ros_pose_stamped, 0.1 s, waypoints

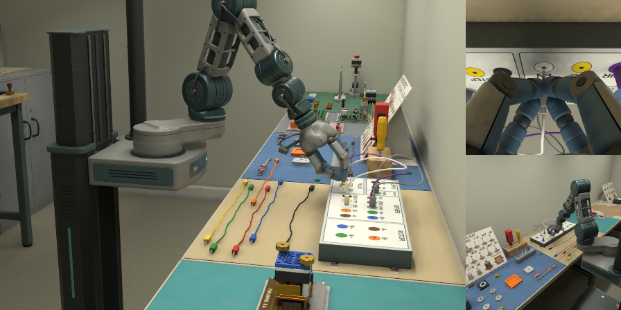R 570 14 86, 55 0 -83, 58 71 39, 6, tips 0 -7 157, 10 0 157, 0 18 156, -17 0 156. Base. Camera 617 -1551 525, -21 95 -24, 98 22 1
pose: {position: {x: 0.5702, y: 0.0142, z: 0.0856}, orientation: {x: 0.363, y: 0.886, z: 0.111, w: 0.267}}
gripper: {position: 0.0062}
thumb: {thumb_x: 0.0000, thumb_y: -0.0075, thumb_z: 0.1567}
index: {index_x: 0.0100, index_y: 0.0000, index_z: 0.1575}
middle: {middle_x: 0.0000, middle_y: 0.0177, middle_z: 0.1559}
ring: {ring_x: -0.0174, ring_y: 0.0000, ring_z: 0.1557}
base: {forward: 0.0000, left: 0.0000, turn_left: 0.000}

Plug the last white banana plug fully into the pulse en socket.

pose: {position: {x: 0.5740, y: 0.0144, z: 0.0772}, orientation: {x: 0.363, y: 0.886, z: 0.111, w: 0.267}}
gripper: {position: 0.0000}
thumb: {thumb_x: 0.0000, thumb_y: 0.0105, thumb_z: 0.1457}
index: {index_x: -0.0181, index_y: 0.0000, index_z: 0.1374}
middle: {middle_x: 0.0000, middle_y: -0.0074, middle_z: 0.1408}
ring: {ring_x: 0.0066, ring_y: 0.0000, ring_z: 0.1417}
base: {forward: 0.0000, left: 0.0000, turn_left: -0.001}
